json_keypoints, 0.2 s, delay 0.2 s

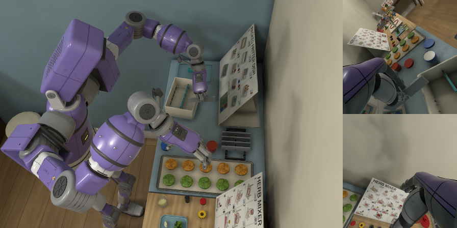R 520 -86 509, 0 0 -100, 100 0 0, 96, tips 15 -12 123, 21 106 124, 4 106 125, -13 107 122. L 396 409 127, 17 7 -98, -33 95 2, 1, tips 15 -38 124, 23 -54 126, 6 -54 125, -10 -42 56. Base. Camera 717 -549 1395, -27 53 -81, 93 35 -8
{"right": {"points": [519.7, -85.7, 629.3, 461.8, -86.1, 509.3, 577.8, -85.9, 509.3], "thumb": [14.9, -12.0, 123.1], "index": [21.1, 105.6, 124.2], "middle": [3.9, 106.3, 125.3], "ring": [-12.6, 106.7, 121.6]}, "left": {"points": [376.2, 399.6, 245.0, 392.6, 418.3, 127.2, 399.4, 398.8, 126.8], "thumb": [14.9, -38.2, 123.9], "index": [23.2, -53.9, 125.7], "middle": [5.6, -54.0, 125.4], "ring": [-10.1, -42.4, 55.8]}, "base": [0.0, 0.0, 0.000]}

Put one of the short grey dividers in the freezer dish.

{"right": {"points": [520.3, -86.2, 629.1, 462.4, -86.7, 509.1, 578.4, -86.4, 509.2]}, "left": {"points": [302.7, 464.5, 247.4, 316.6, 485.2, 129.6, 324.2, 466.2, 128.9], "thumb": [14.9, -47.2, 121.9], "index": [22.1, -48.2, 123.7], "middle": [5.8, -49.8, 123.5], "ring": [-10.1, -43.3, 55.8]}}
